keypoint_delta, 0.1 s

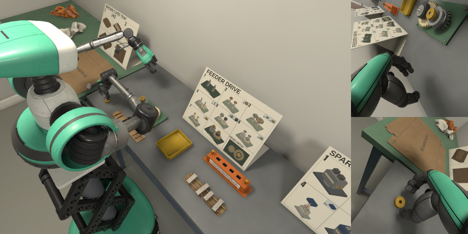R -397 883 952, 1 100 1, -65 0 76, 41, tips 15 19 125, 24 75 126, 6 75 125, -10 40 66, -21 39 59. L -142 795 1081, 32 90 28, -51 -8 86, 44, tips 15 -17 124, 24 -76 125, 7 -76 125, -10 -40 66, -22 -39 60. Base. Camera 938, 0 75 67, 100 0 0

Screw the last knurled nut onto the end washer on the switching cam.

R500507500496501505502500498t500500500i500499500l500500500 L501500499501500497497500505t501500500i500500500m500500500r500500500l500500500 B500500500
